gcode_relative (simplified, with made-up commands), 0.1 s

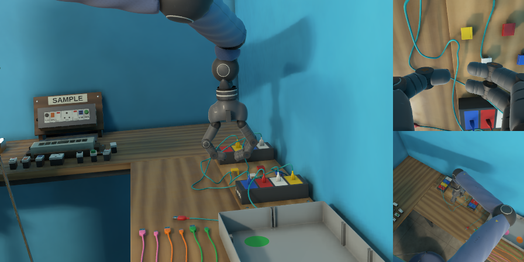R 785 -69 78, 0 -1 -100, 96 -28 1, 23, tips 0 -23 159, 15 22 160, -15 22 160. Base. Camera 340 -1481 537, 23 94 -24, 97 -25 -6

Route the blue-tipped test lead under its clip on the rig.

G91 G1 X-1.2 Y-2.1 Z-4.7 A-0.4 B-1.3 C-0.7 S22.3
M100 (thumb) 0.0 1.1 -0.7
